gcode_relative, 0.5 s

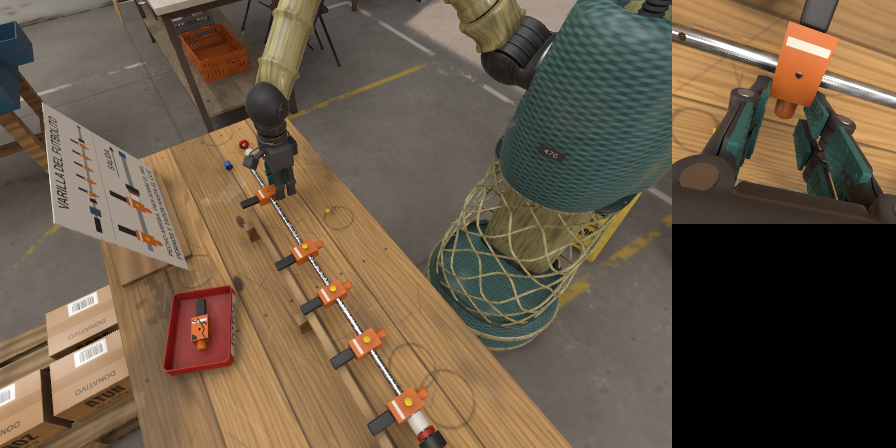R 698 -418 89, 4 -1 -100, -18 -98 0, 33. Base. Camera 983 158 734, -38 -48 -79, -75 66 -4

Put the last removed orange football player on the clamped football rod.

G91 G1 X12.8 Y66.0 Z1.1 A0.6 B2.8 C-0.1 S0.2
